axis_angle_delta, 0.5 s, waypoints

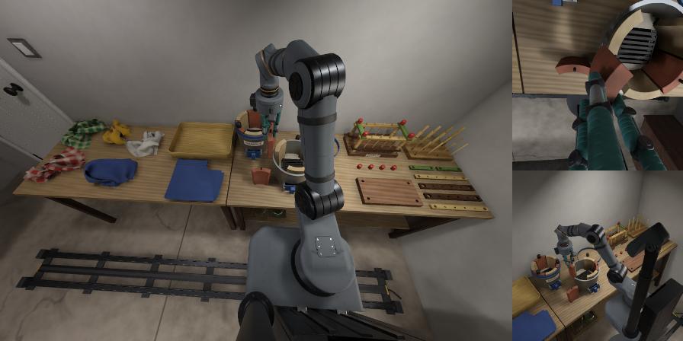R 564 146 347, 0 -6 -100, 76 -65 4, 32. Base. Camera 10 173 900, 54 3 -84, 6 -100 0

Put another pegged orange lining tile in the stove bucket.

position: -2.9 -4.1 0.4; rotation: -0.06 0.01 1.00 29.3; gripper: 0.0
base: 0.0 0.1 0.0
